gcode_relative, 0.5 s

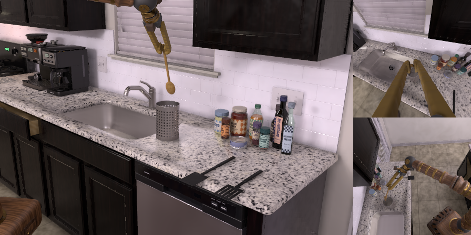R 725 432 463, 11 74 -66, 99 -14 1, 11. Camera 981 -1225 684, -11 94 -31, 99 12 1

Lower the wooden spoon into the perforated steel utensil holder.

G91 G1 X-1.1 Y22.4 Z2.3 A0.7 B0.0 C3.3 S10.0
